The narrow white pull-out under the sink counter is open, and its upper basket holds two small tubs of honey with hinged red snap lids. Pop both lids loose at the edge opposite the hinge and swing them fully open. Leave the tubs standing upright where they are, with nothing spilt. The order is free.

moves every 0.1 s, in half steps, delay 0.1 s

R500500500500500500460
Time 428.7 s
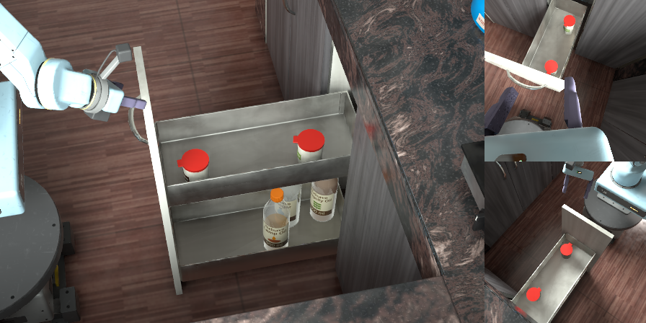C553 R450783491567566535563476426072e363691493

R514502506501502501460
R533506515503506503460
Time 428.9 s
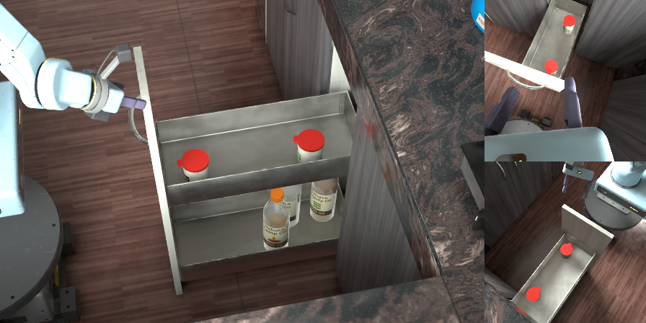C553 R451784492567566535562477425059e364691493

R556514527504508504460
R575520536505512506460
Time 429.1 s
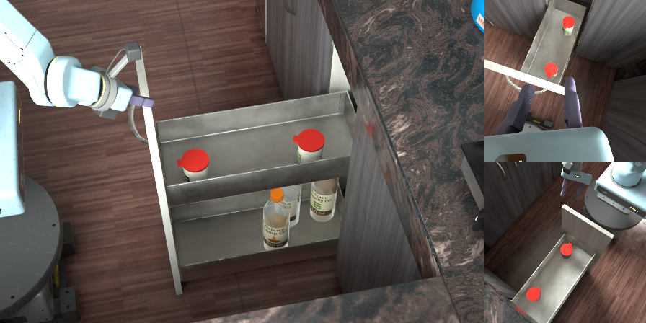C553 R457785494567566534560479423031e369692493

R585528541505514506469
R583532545507514504500
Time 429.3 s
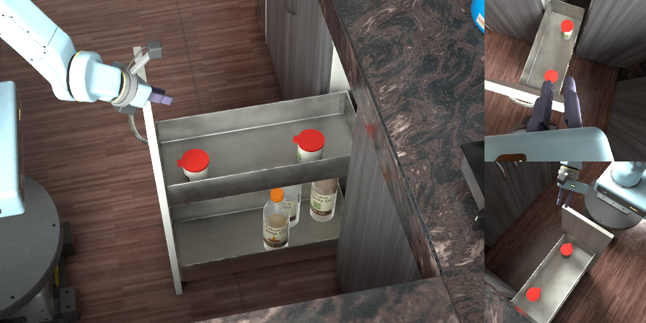C553 R466788499567567532557482420002e377694493

R582540544506514503500
R579544544504514504500
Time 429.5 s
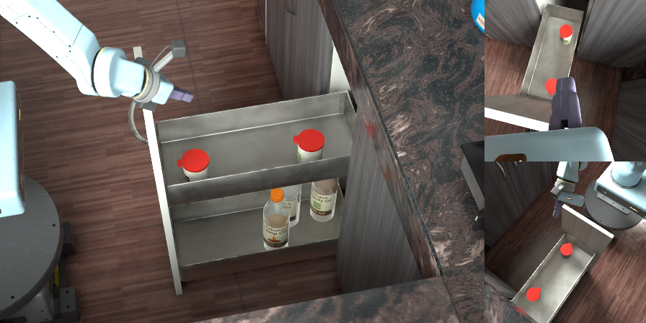C553 R476792504567568530552485416000e386697495

R575550542504514504500
R572554542506514503500
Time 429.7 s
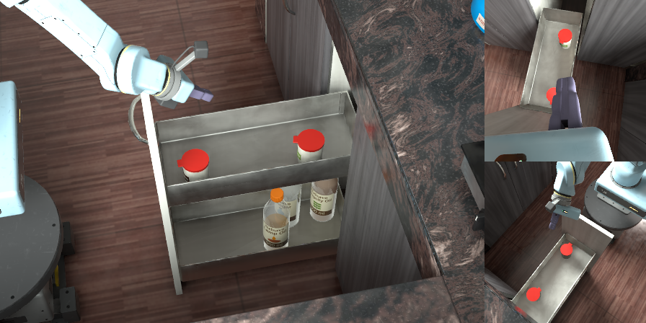C553 R484798508567568528548487413000e395701497

R571562541506514503500
R565564538504514502500
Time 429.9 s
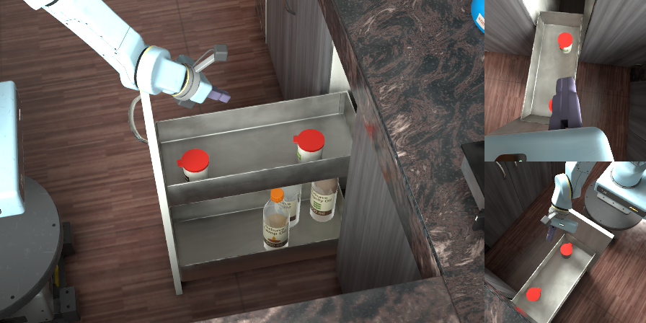C553 R492805513568569525544490411000e404707501

R560570537503514500500
R555572536504512499500
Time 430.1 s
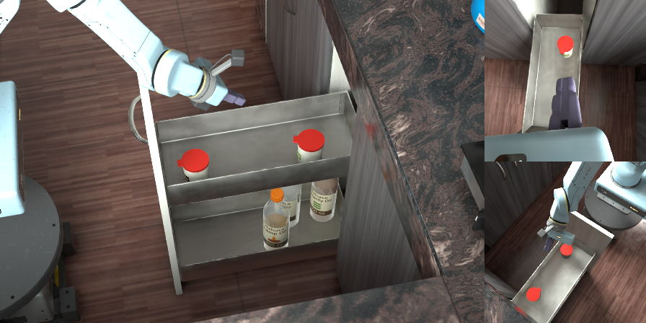C553 R498812517569569523539491408000e411713507

R553578533504512499500
R550582530503512500500
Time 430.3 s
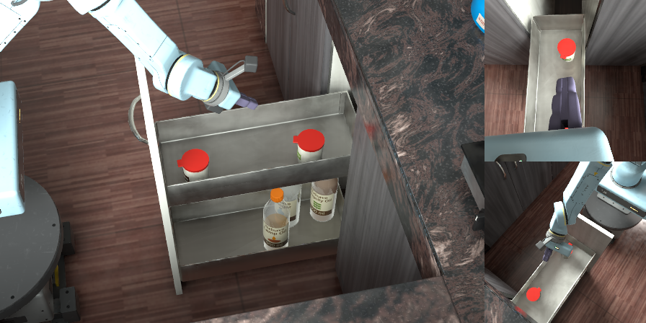C553 R504821520570568521535493407000e418721514

R544586530503510500500
R540588528503510497500
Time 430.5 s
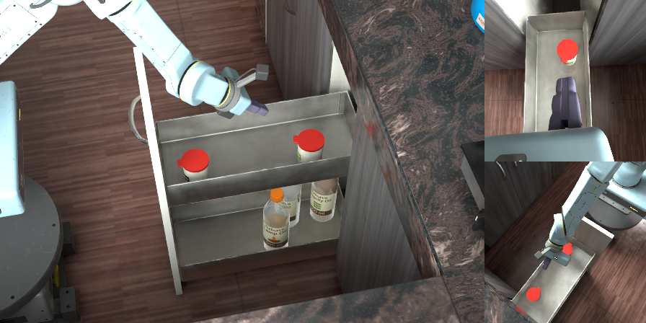C553 R509830524570569519531494405000e424729519

R533584524502510496500
R529582522501510499500
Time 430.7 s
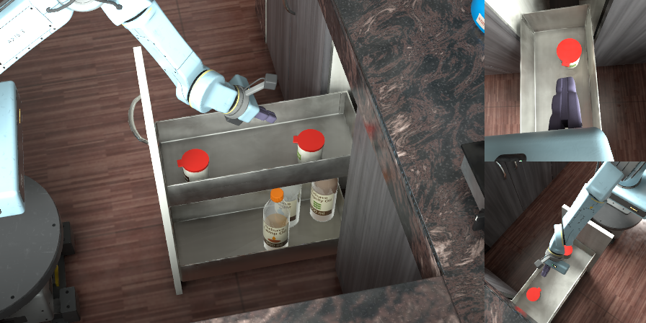C553 R513840527572568517528494404000e429738526

R522570515501508499500
R515552510500506497500e514556539
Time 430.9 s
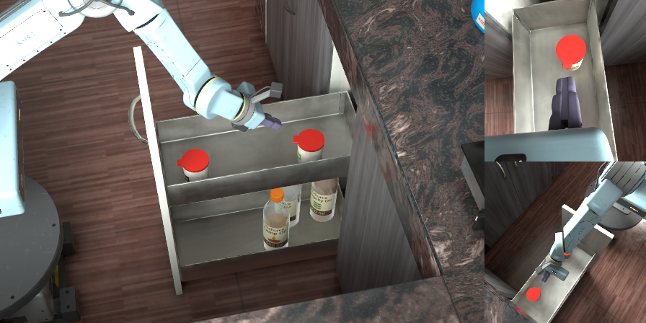C553 R516848528572567515524495403000e432746530

R507530504e505534528
Re502514511
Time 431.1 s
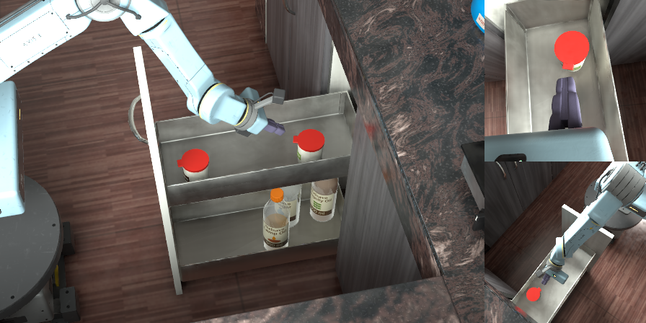C553 R517851529573567514523494403000e433750533

R501500499
hold
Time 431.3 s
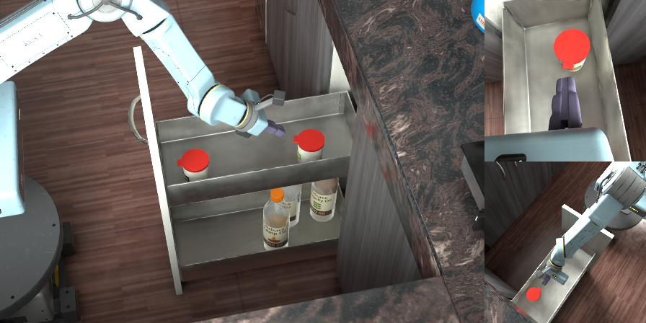C553 R517851529573567514523494403000e433751533

hold
R503518500
R508544503
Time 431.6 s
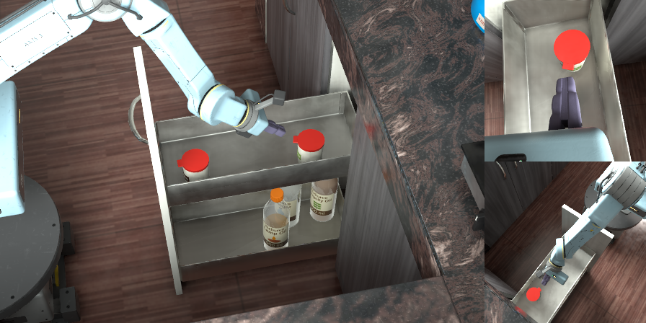C553 R517852529573567514523494403000e433752533

R514554503
R517540503
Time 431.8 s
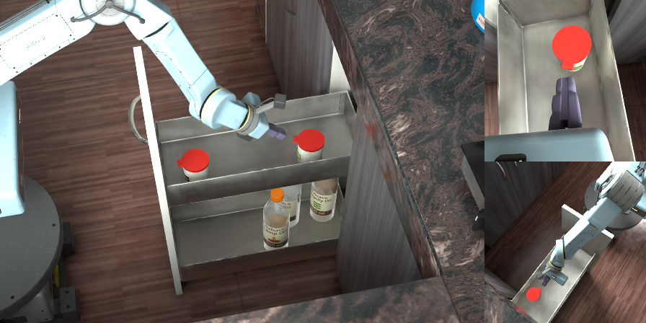C553 R518858529573567514523494403000e435758534

R520528503
R518522505
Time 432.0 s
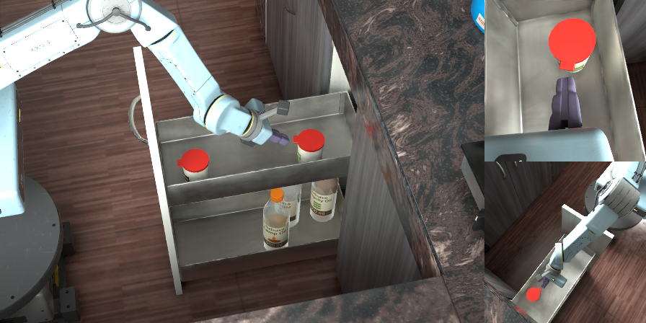C553 R520861530573567514523494403000e437761534

R514512503
R510502502
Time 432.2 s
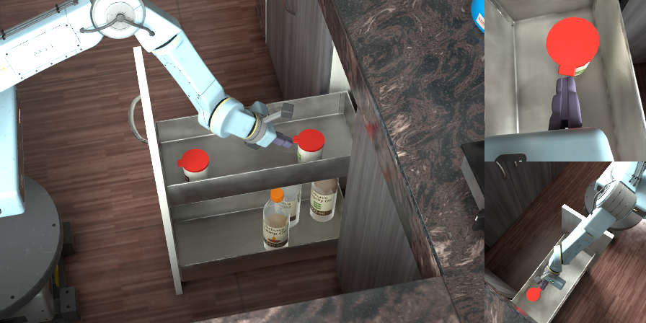C553 R522864530573567513523494403000e438764534

R506494500
R501486501
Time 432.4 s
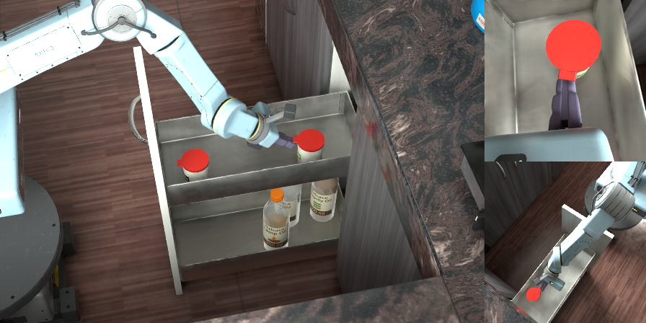C553 R523864530573567514523494403000e438763533

R501480501
R503478500
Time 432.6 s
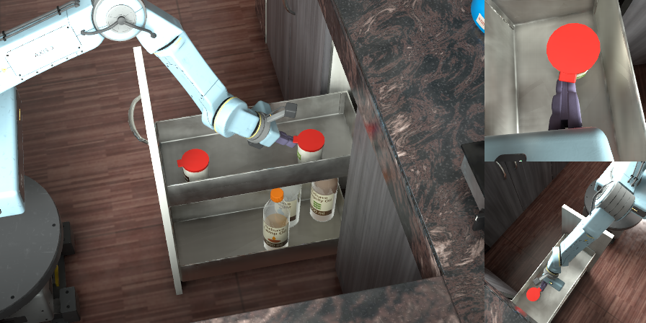C553 R523862530573567514523494403000e437762533

R506476497
R509476497
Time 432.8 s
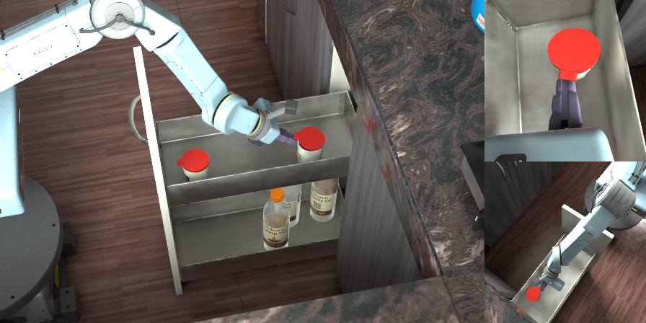C553 R524859530573567514523494403000e437760532

R514472498
R521466499501500499500
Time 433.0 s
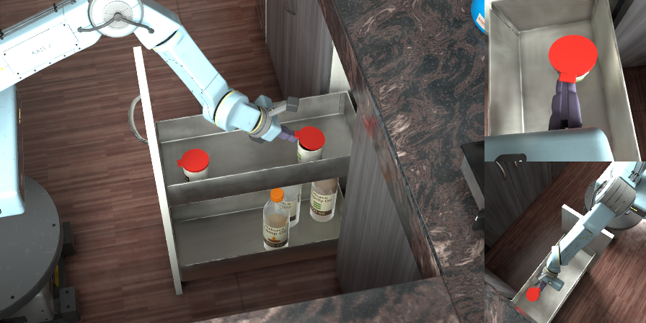C553 R525857530573567514523494403000e437758531

R527468499
R533472497500500497500
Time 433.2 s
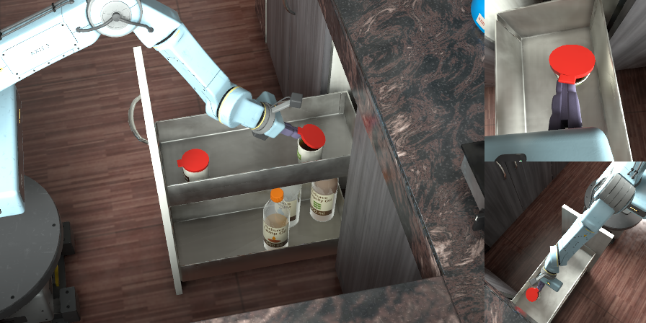C553 R527853530574566514523495403000e437756528

R538474497500500494500
R540480498502500496500
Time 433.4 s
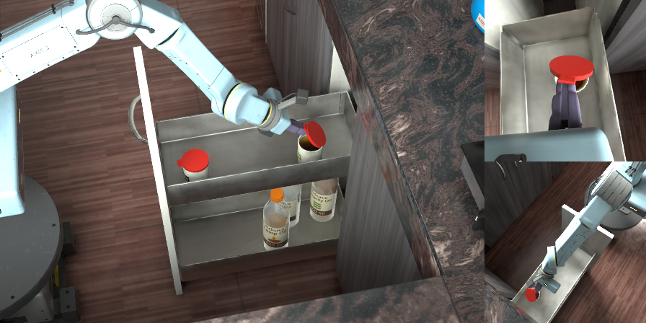C553 R531850530574565514523494403000e438756526

R540488496502500496500
R538494497502500496500
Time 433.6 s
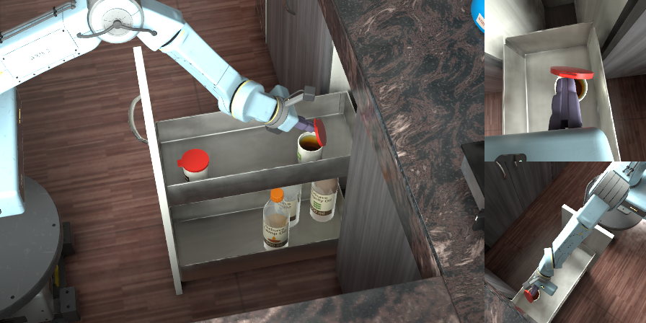C553 R536848529575564514523495403000e439758523

R534500498502500496500
R527502497
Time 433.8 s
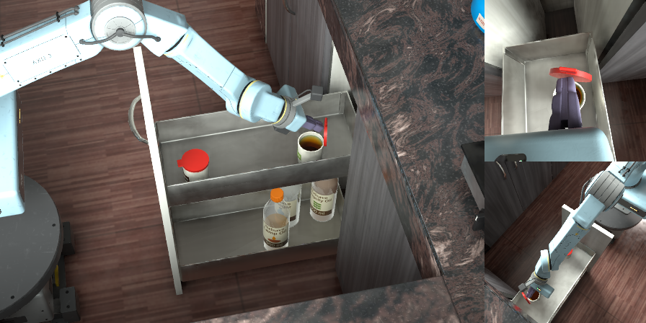C553 R540848529576563514523495403000e440761521

R520504498500500497500
R516504499
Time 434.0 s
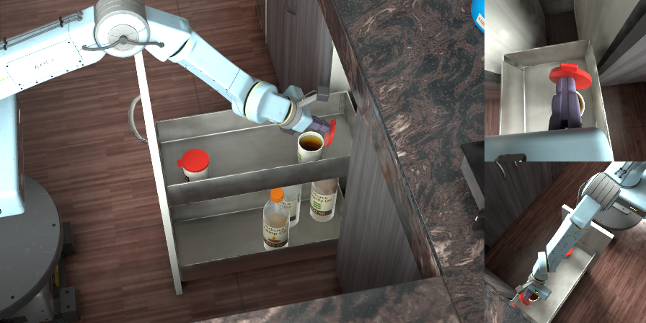C553 R543848528577562514522495403000e441763520

hold
hold
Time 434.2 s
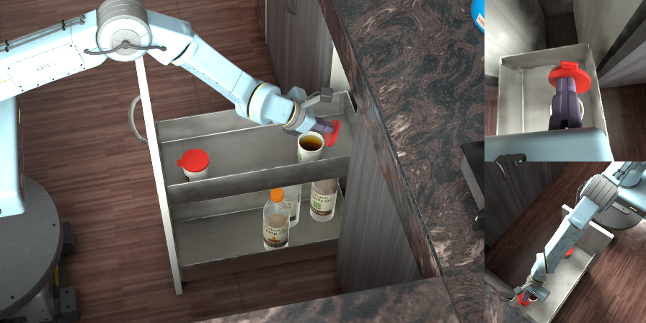C553 R544848528577562514523494403000e442764520

R500500500
hold
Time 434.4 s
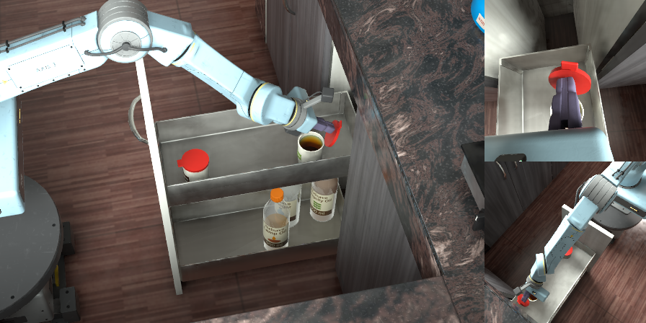C553 R544848528577562514523494403000e442764520

R500502500500500500540
R493500498497502503540
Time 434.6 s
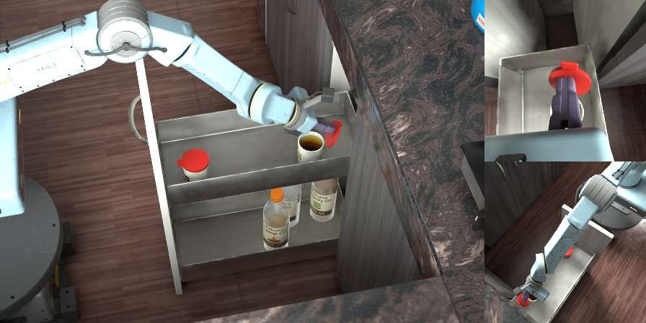C553 R544848528577562514523495403000e442764520

R479500498493506510540
R463496496488510517540
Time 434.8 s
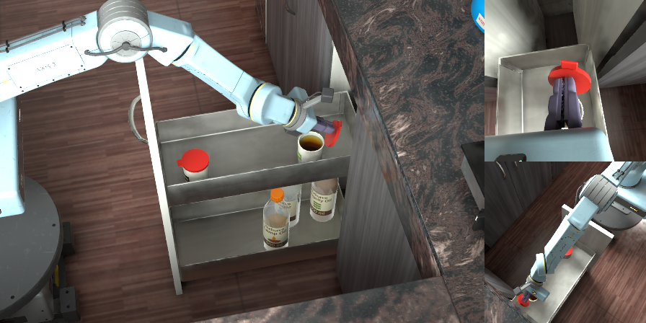C553 R543848528577563513521493403013e441762521

R451494494482512522540
R445490491481514523539
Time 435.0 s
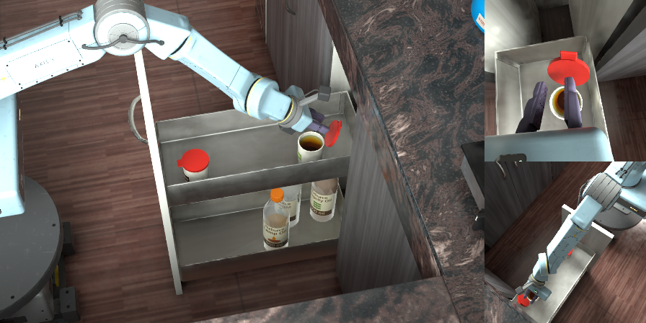C553 R538848528572569506518490402040e439757524

R442488491479514525500e478456509
R439486491478516526500e482456495
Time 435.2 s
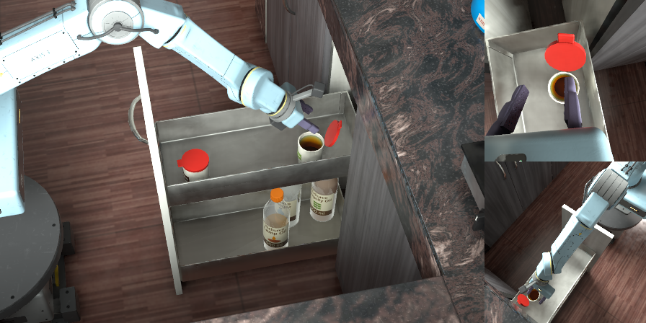C553 R532847527566575497514484402069e436753525

R441484490479516525500e485460492
R439480491481516526500e483464497
